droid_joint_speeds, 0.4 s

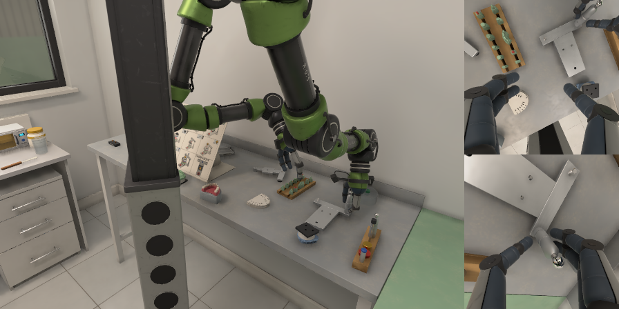R joints -32 26 52 -15 -97 -38, 521 48 50, 9 25 -96, 32 91 26, 26, tips 0 -22 146, 12 21 147, -12 21 147. L joints 4 -28 123 45 -82 85, 345 149 151, 25 -7 -97, 8 -99 9, 69, tips 0 44 145, 12 -43 147, -12 -43 147. Torso joints 826. Base. Camera -89 -716 639, 22 88 -41, 97 -24 0

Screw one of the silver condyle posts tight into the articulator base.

[-0.01, -0.04, 0.07, -0.31, 0.76, -1.87, 0.79, 0.000, 0.000, 0.000, 0.000, 0.000, 0.000, 0.000, 0.000, 0.000, 0.00, 0.00, 0.00, 0.00, 0.00, 0.00, 0.45, 0.000, 0.000, 0.000, 0.000, 0.000, 0.000, 0.000, 0.000, 0.000, 0.000, 0.000, 0.000, 0.000]
